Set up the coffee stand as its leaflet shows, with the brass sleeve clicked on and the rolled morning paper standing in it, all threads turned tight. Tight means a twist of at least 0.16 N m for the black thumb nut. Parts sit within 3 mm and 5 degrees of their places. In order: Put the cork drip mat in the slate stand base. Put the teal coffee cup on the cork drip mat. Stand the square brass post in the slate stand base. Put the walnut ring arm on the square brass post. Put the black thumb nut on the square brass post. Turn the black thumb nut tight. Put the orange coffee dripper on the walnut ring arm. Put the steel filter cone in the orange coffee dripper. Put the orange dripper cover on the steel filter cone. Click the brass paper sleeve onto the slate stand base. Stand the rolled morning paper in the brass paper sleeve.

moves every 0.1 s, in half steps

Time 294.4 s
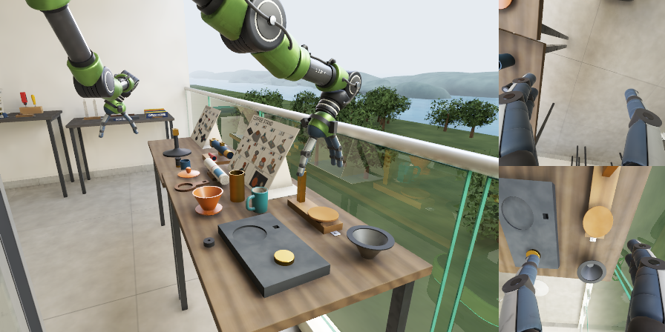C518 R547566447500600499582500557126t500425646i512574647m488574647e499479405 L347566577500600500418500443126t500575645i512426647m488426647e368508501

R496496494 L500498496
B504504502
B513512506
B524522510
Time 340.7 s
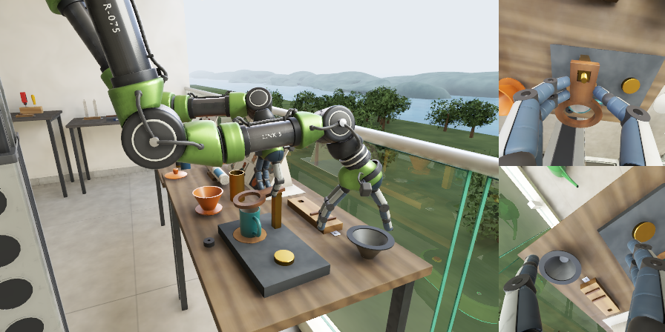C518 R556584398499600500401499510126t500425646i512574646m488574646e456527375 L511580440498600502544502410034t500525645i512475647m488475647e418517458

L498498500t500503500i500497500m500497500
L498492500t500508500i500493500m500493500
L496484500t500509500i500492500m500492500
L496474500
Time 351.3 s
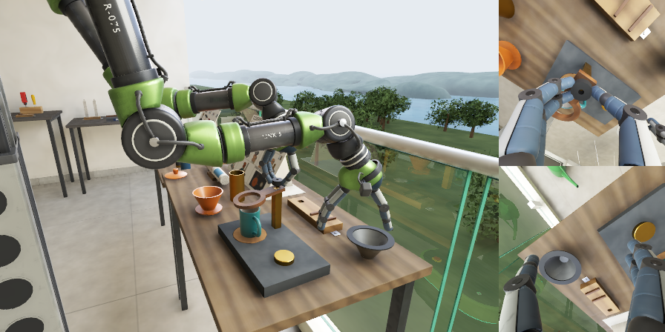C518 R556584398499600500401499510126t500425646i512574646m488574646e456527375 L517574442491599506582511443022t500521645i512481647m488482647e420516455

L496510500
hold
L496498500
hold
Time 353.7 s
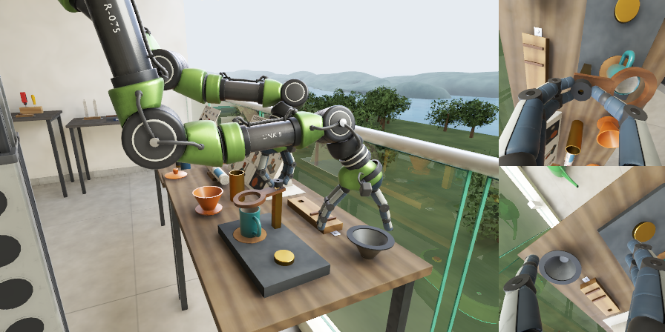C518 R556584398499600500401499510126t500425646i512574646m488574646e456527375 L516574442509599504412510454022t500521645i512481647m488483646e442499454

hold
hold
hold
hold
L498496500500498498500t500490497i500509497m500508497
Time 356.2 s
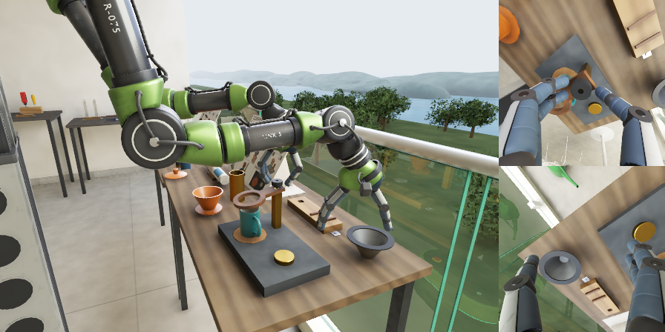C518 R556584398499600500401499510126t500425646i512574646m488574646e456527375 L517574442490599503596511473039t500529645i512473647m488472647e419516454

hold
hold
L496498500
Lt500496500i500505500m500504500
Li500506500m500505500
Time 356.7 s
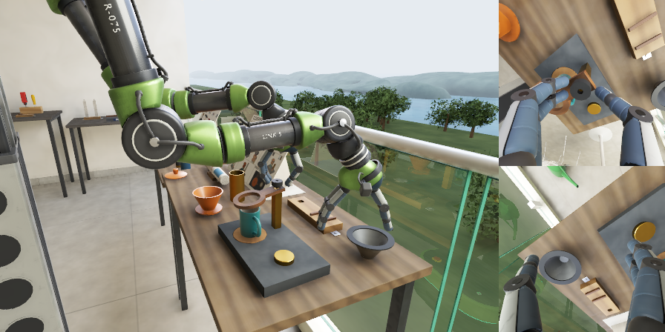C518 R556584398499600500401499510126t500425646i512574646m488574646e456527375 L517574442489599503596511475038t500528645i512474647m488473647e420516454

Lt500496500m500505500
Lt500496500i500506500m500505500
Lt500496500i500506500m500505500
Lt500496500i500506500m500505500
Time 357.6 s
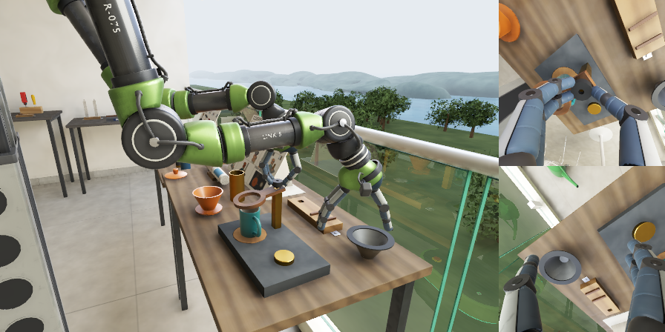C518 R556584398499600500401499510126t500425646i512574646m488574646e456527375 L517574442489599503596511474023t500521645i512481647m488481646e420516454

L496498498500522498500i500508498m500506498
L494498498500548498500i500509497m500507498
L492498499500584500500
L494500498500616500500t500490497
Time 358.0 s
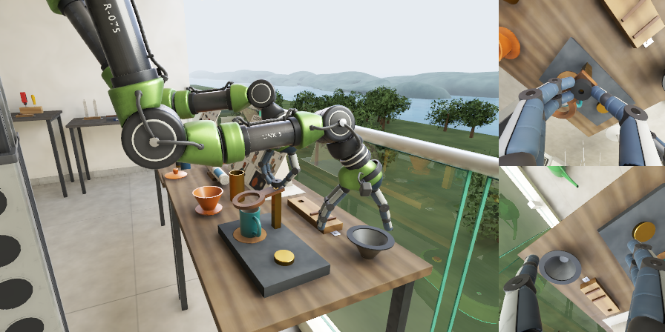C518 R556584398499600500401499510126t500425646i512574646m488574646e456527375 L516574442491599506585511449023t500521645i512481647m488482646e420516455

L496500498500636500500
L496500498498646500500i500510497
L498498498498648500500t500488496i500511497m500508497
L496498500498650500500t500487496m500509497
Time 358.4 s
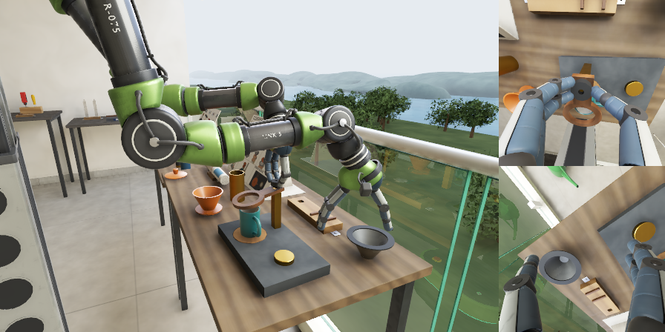C518 R556584398499600500401499510126t500425646i512574646m488574646e456527375 L516574442497599512525512404022t500521645i512482647m488482646e425513456

L496498500496650500500
L496498500496650500500i500512496
L496498498498650502500
L496498498498646502500
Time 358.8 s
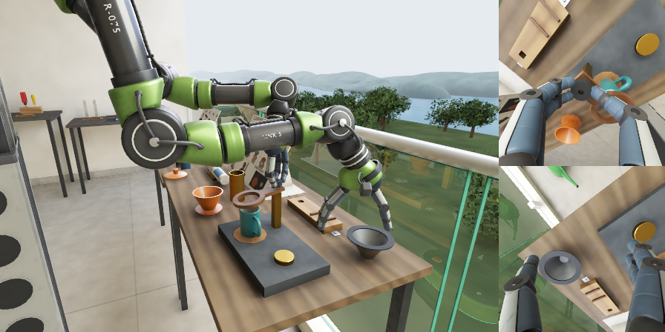C518 R556584398499600500401499510126t500425646i512574646m488574646e456527375 L516574442507599510448512415022t500521645i512482647m488482646e434506456

L496498498498628502500
L496498500498604502500
L496498500500568502500
hold
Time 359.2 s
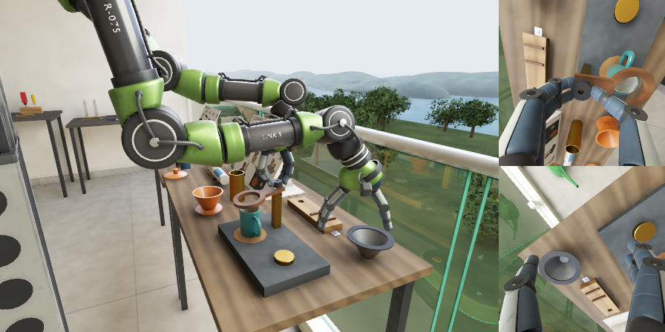C518 R556584398499600500401499510126t500425646i512574646m488574646e456527375 L516574442510599504412510454022t500521645i512482647m488482646e441500454

hold
hold
hold
hold
L498498500500498500500t500491497i500509497m500507498
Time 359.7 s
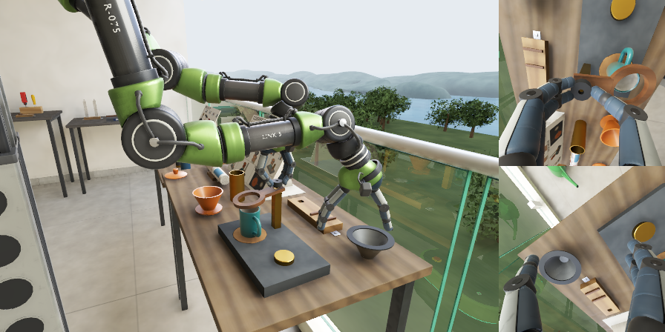C518 R556584398499600500401499510126t500425646i512574646m488574646e456527375 L516574442509599504410510457022t500521645i512482647m488482646e442499454

L498498500500494498500t500497499i500503499m500502499
L498498502500486498500t500501500i500499500m500499500
L498498500500472498500t500502500i500498500m500498500
L498500500500448500500t500503500i500497500m500497500
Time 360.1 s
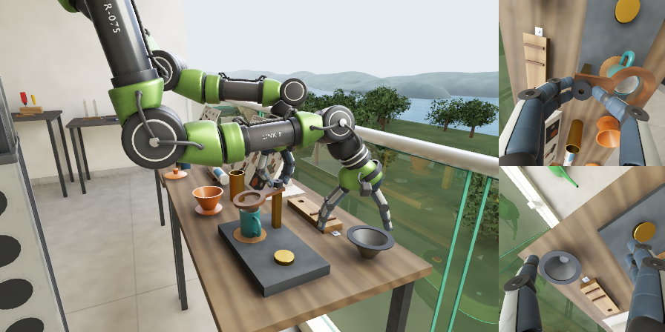C518 R556584398499600500401499510126t500425646i512574646m488574646e456527375 L516574442510599505415511449027t500523645i512480647m488480646e441500454

L498500500500424500500t500504500i500496500m500496500
L498498500500400500500t500506500i500493500m500493500
L498498500498382498500t500507500
L496498500498372498500t500502500
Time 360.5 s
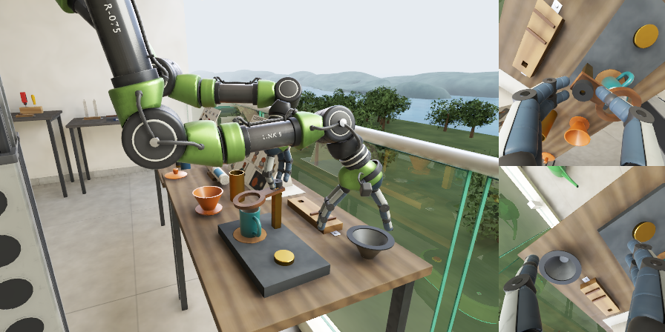C518 R557584398499600500401499510126t500425646i512574646m488574646e456527375 L517574442506599510452512413040t500530645i512473647m488474646e437504456

L496498498498366498500
L496496498498366500500
L496498498498364498500
L498498498498364498500
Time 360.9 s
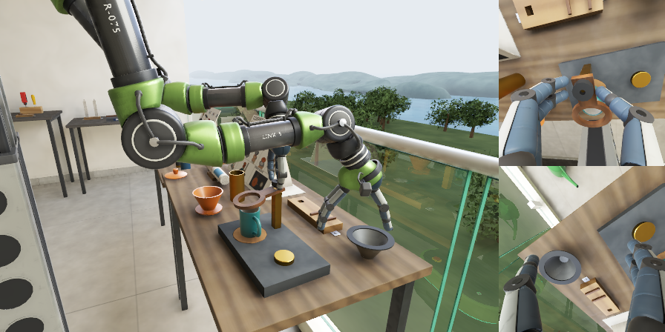C518 R556584398499600500401499510126t500425646i512574646m488574646e456527375 L516574442498599512522512403040t500529645i512473647m488473646e428511457

L498498498498364498500
L498498498498366498500
L498498500498368498500
L500498498498382496500
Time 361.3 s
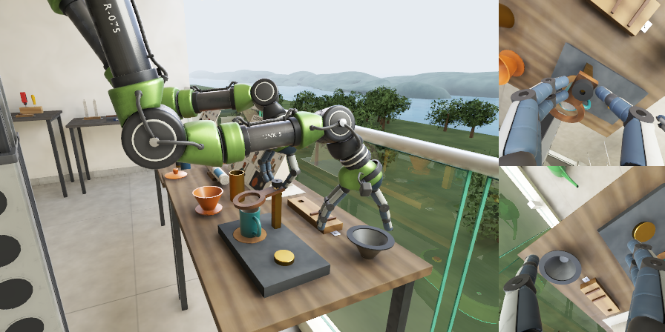C518 R556584398499600500401499510126t500425646i512574646m488574646e456527375 L516574443490599507581512442040t500529645i512472647m488473646e421515456

L500496498500404496500
L500498498500436496500
hold
hold
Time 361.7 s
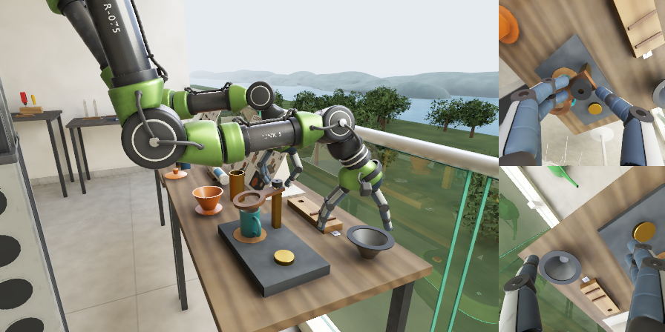C518 R556584398499600500401499510126t500425646i512574646m488574646e456527375 L517574442490599503596511474040t500529645i512472647m488473646e419517454

hold
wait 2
Lt500497500i500505499m500504500
Lt500496500m500505500
Li500505500
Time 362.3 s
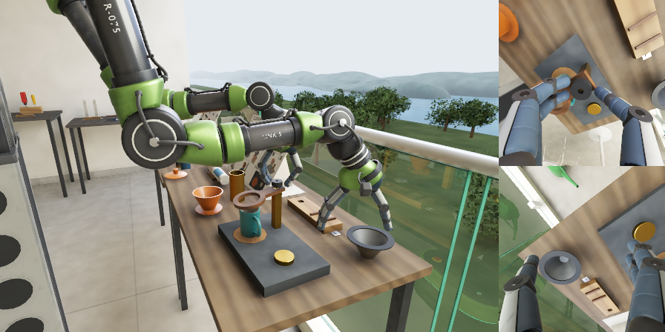C518 R556584398499600500401499510126t500425646i512574646m488574646e456527375 L517574442490599503596510474035t500527645i512476646m488475646e419517454

Lt500496500i500504500m500505500
Lt500496500i500504500m500505500
Li500505500m500505500
Lt500496500m500505500
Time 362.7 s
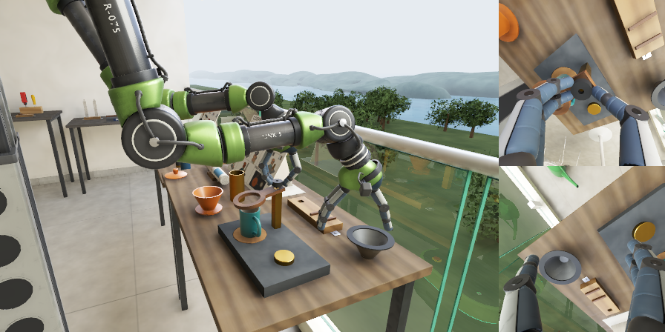C518 R556584398499600500401499510126t500425646i512574646m488574646e456527375 L517574442490599503596510474025t500523645i512480647m488481647e419517454

Lt500501500i500501500m500501500
Lt500496499i500503499m500503499
Lt500490496i500507497m500507497
L498498500500504500500t500486495i500510496m500510496
L496496500500522500500
L496496500500548500500i500511497
L494496500500584502500
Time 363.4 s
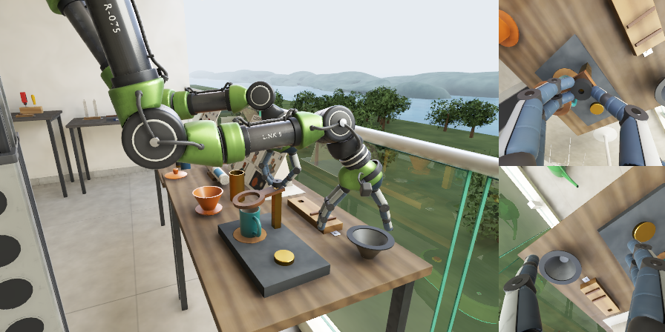C518 R557584398499600500401499510126t500425646i512574646m488574646e456527375 L516574442490599504593511465022t500521644i512481646m488482646e419517455

L496496500500616500500
L496496498500636500500
L496496498498646500500
L496496498498648500500
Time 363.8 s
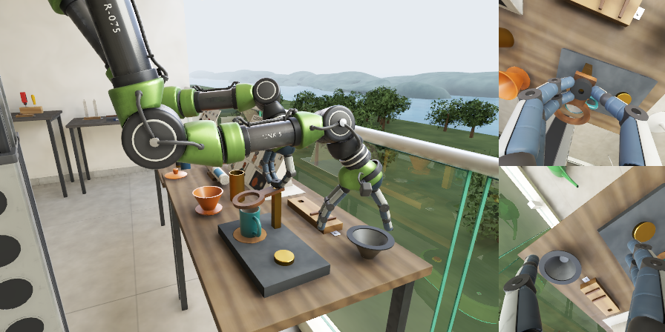C518 R556584398499600500401499510126t500425646i512574646m488574646e456527375 L516574442494599511553512416022t500521644i512481647m488482646e423514456

L496496498498650500500
L496496500498650500500
L496496498498650500500
L496496500498650502500
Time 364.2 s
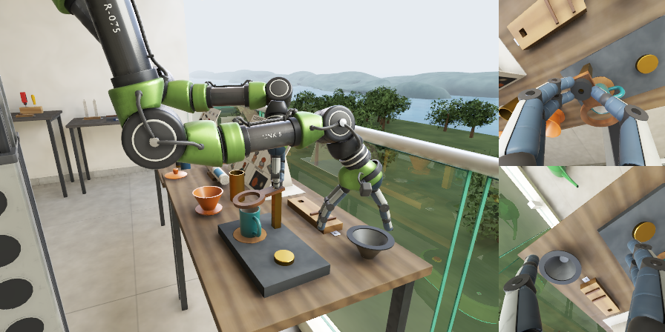C518 R556584398499600500401499510126t500425646i512574646m488574646e456527375 L516574442504599512476512404022t500521644i512481647m488482646e432508457

L496496498498646502500
L496496500498628502500
L494496500500604502500
L494496500500568502500
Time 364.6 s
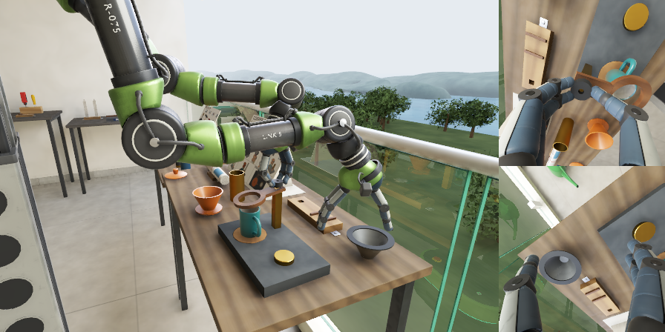C518 R557584398499600500401499510126t500425646i512574646m488574646e456527375 L516574442510599506418511443022t500521644i512481647m488482646e440502455

hold
hold
hold
hold
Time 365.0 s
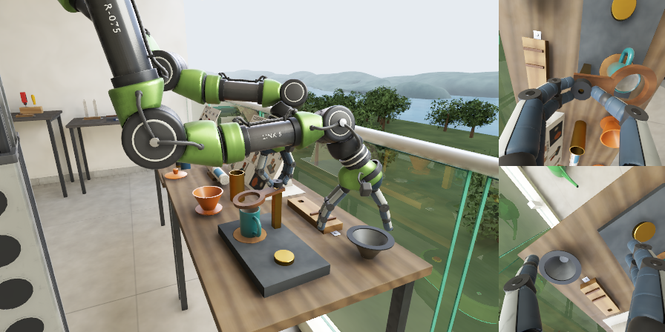C518 R556584398499600500401499510126t500425646i512574646m488574646e456527375 L516574442510599504410511457022t500521644i512481647m488482646e441500454

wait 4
L498494500
hold
hold
Lt500494499i500506498m500505499
L498494500500496500500t500499500i500501500m500501500
L496494500500486500500t500501500i500498500m500498500
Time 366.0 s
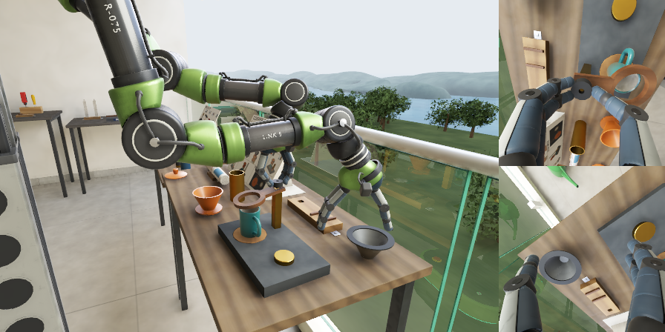C518 R556584398499600500401499510126t500425646i512574646m488574646e456527375 L516574442510599504411511456024t500522645i512480647m488482647e441500454

L496496500500472500500t500502500i500497500m500497500
L496498498500448500500t500503500i500496500m500496500
L496500498500424500500t500506500i500493500m500493500
L498498500500398500500t500507500
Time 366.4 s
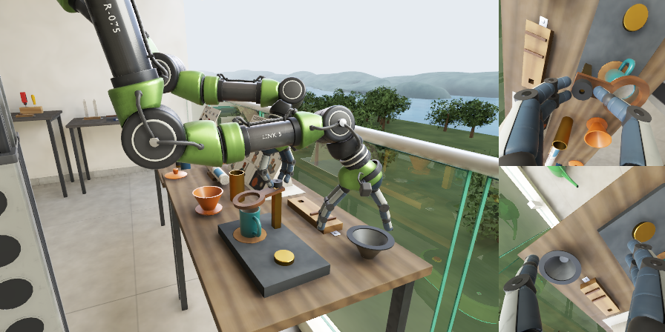C518 R556584398499600500401499510126t500425646i512574646m488574646e456527375 L516574442508599507427511432035t500527645i512475647m488476646e440502455

L498498500500382500500t500504500m500495500
L498498500498372500500t500500501
L496498498498368500500
L496498498498366498500t500499500
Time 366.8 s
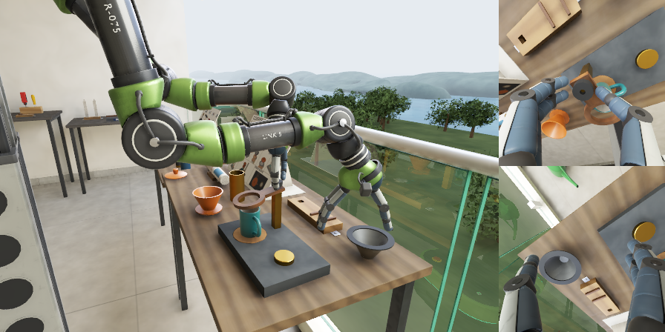C518 R556584398499600500401499510126t500425646i512574646m488574646e456527375 L517574442501599512486512402040t500529646i512472647m488473647e433507457

L496498498498364498500
L498498498498364498500
L498498498498364498500
L498498498498366498500
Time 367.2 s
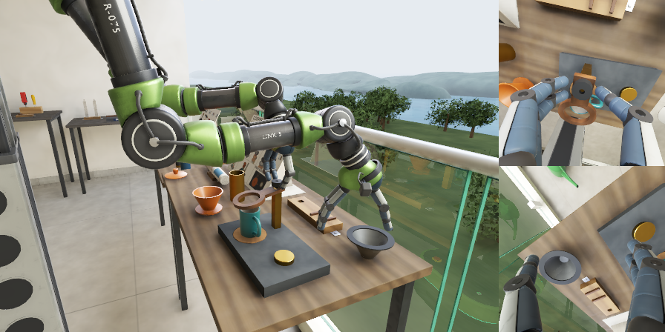C518 R556584398499600500401499510126t500425646i512574646m488574646e456527375 L516574442493599510556512418039t500529645i512472647m488473647e425513456

L498498500498368498500
L500496500500384496500
L500496498500404496500
L500496498500436496500
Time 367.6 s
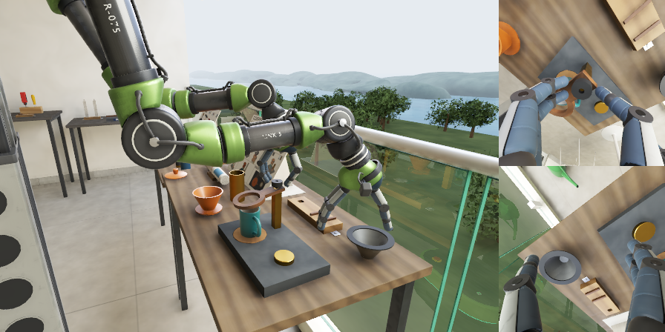C518 R556584398499600500401499510126t500425646i512574646m488574646e456527375 L517574442490599504593511464039t500529645i512472647m488473647e420516455

hold
hold
hold
L496498500500498500500
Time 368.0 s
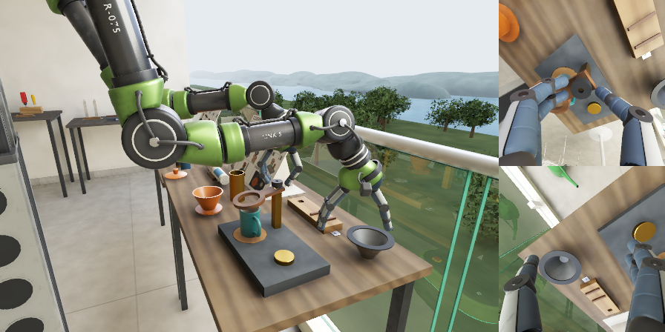C518 R556584398499600500401499510126t500425646i512574646m488574646e456527375 L517573442490599503596510474039t500529645i512472647m488473647e419517454

hold
hold
L498502500
hold
L498502500
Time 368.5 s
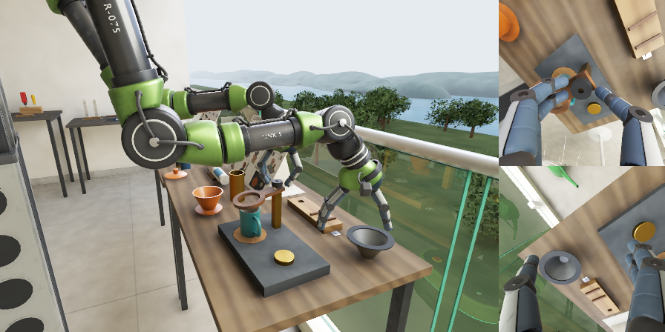C518 R556584398499600500401499510126t500425646i512574646m488574646e456527375 L517574442490599503596511475039t500529645i512472647m488473647e419517454

L496500500
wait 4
L496500500
hold
hold
Lt500496500i500506500m500505500
hold
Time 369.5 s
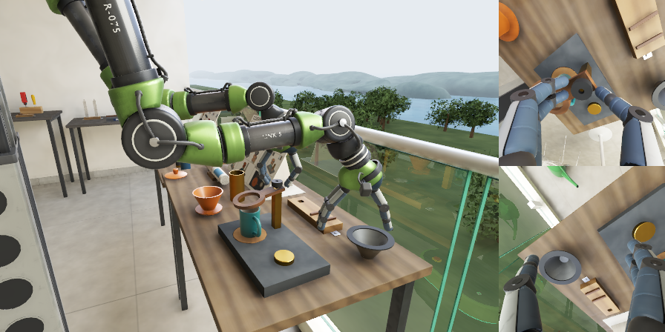C518 R556584398499600500401499510126t500425646i512574646m488574646e456527375 L516574442490599503596511474038t500528645i512473647m488474647e419517454

Lt500496500i500506500m500505500
Lt500496500i500506500m500505500
Lt500496500i500506500m500505500
Lt500496500i500506500m500505500
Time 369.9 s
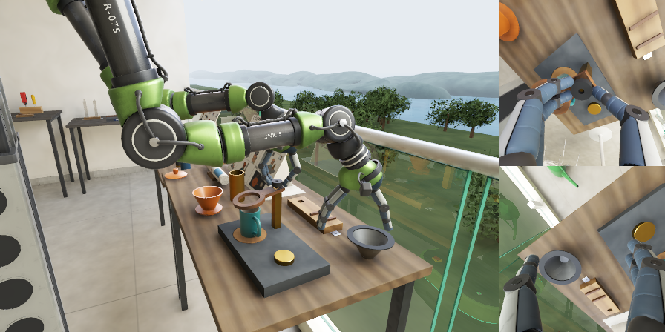C518 R556584398499600500401499510126t500425646i512574646m488574646e456527375 L516574442490599503596511474026t500523645i512480647m488480647e419517454

Lt500501500i500501499m500505500
Li500500499m500502500
Lt500494498i500506498m500503499
Lt500488496i500510497m500506497
hold
Lt500490497m500506498
L498498500500512500500
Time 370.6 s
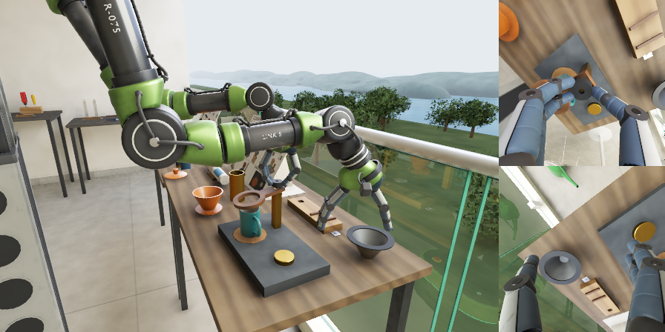C518 R556584398499600500401499510126t500425646i512574646m488574646e456527375 L516574442490599503596511474023t500522645i512481647m488483646e419517454

L498498500502536500500
L498498500502568500500
L498498500500602500500
L496498500500626500500t500490497i500510497m500507498
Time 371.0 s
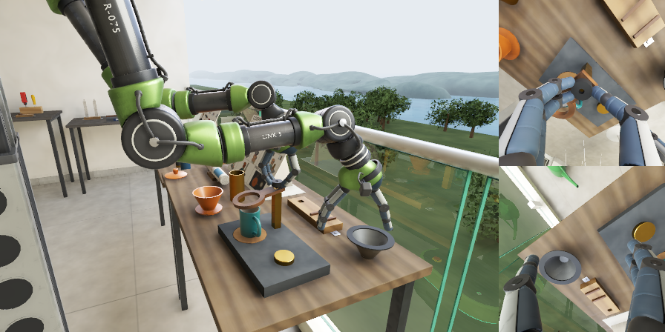C518 R556584398499600500401499510126t500425646i512574646m488574646e456527375 L516574442491599507585512448023t500522645i512481647m488483646e420516455

L496498500498642500500t500489497i500511497m500508498
L496498500498648500500t500487496i500512496m500509497
L498498500498650500500
L496498500498650500500
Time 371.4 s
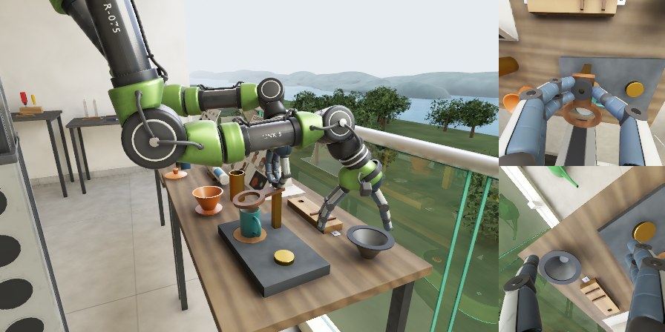C518 R556584398499600500401499510126t500425646i512574646m488574646e456527375 L516574442498599512525512404022t500522645i512482647m488483646e426512457

L496498498498650500500t500487496
L496498498498650502500
L494498500498650502500
L494498500498640504500
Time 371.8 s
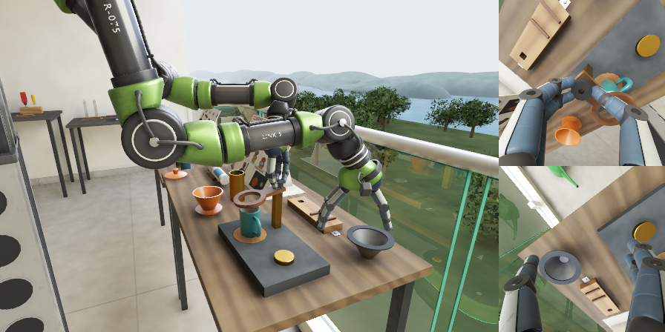C518 R556584398499600500401499510126t500425646i512574646m488574646e456527375 L517574442508599510448512415022t500521645i512482647m488483646e436505456

L492498501500618504500
L492498501500586504500
L494498500500552502500
hold
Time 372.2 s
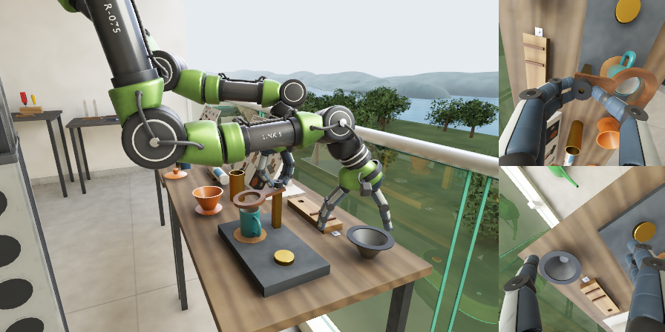C518 R556584398499600500401499510126t500425646i512574646m488574646e456527375 L516574442510599504412511454022t500521645i512482647m488483646e441500454

hold
L496498500
hold
hold
L496498500502498500500t500493498i500506498m500505498
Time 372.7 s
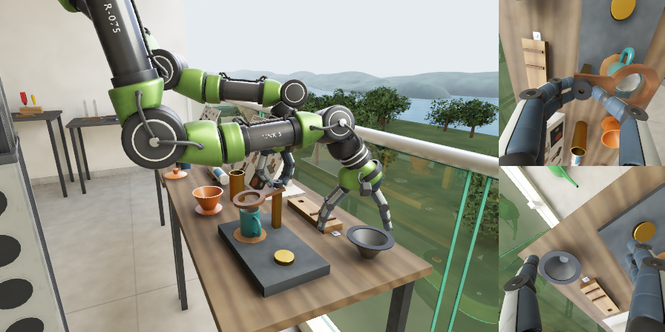C518 R556584398499600500401499510126t500425646i512574646m488574646e456527375 L516574442510599504410511458022t500522645i512482647m488483646e442500454

L496496500502494500500t500500499i500501500m500501500
L496496500502484500500t500501500i500498500m500498500
L496496500500472500500t500502500i500497500m500497500
L498498500500448500500t500503500i500496500m500496500
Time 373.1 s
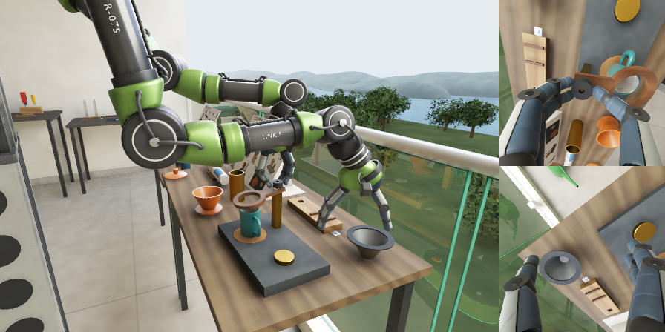C518 R556584398499600500401499510126t500425646i512574646m488574646e456527375 L516574442510599506414511449027t500524645i512479647m488481646e441500454

L498498500500424500500t500506500i500492500m500492500
L498498498500398500500t500507500m500492500
L498498498500382500500t500504501i500496500
L496498498498370500500t500500501
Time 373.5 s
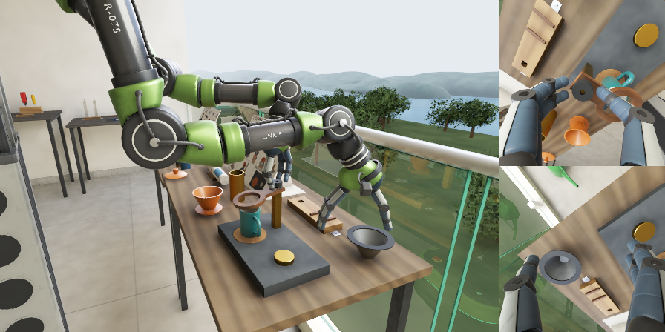C518 R556584398499600500401499510126t500425646i512574646m488574646e456527375 L517574442505599511452512413041t500531645i512473647m488473646e437504456

L496498500498366500500
L496498500498364498500
L498498498498364498500
L498498498498364498500
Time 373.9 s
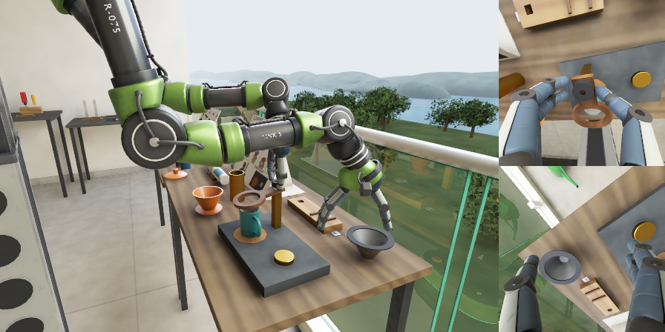C518 R556584398499600500401499510126t500425646i512574646m488574646e456527375 L516574442497599512523512403040t500529646i512473647m488472646e429511457

L498496498498364498500
L498498498498364498500
L498498500498368498500
L500498500500382496500
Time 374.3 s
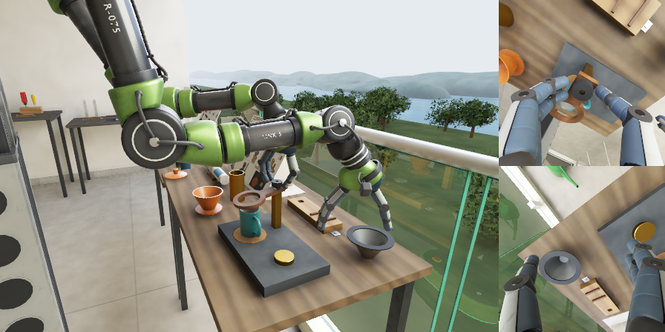C518 R556584398499600500401499510126t500425646i512574646m488574646e456527375 L516574443490599506581512443040t500529646i512473647m488472646e422515456

L500496498500404496500
L500496498500436496500
hold
hold
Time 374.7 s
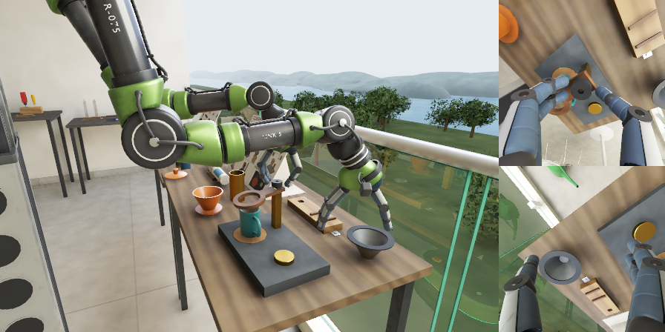C518 R556584398499600500401499510126t500425646i512574646m488574646e456527375 L517574442490599503596511474040t500529646i512473647m488472646e419516454

hold
L496500500500498500500
hold
hold
Lt500495500i500505500m500504500
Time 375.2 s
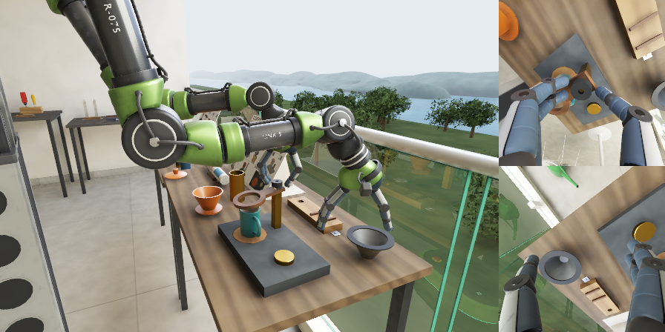C518 R556584398499600500401499510126t500425646i512574646m488574646e456527375 L517574442490599503596511475039t500529646i512473647m488472646e419517454

Lt500494500i500506500m500505500
Lt500494499i500506499
Lt500494499i500506499m500505500
Lt500495500i500506500m500505500
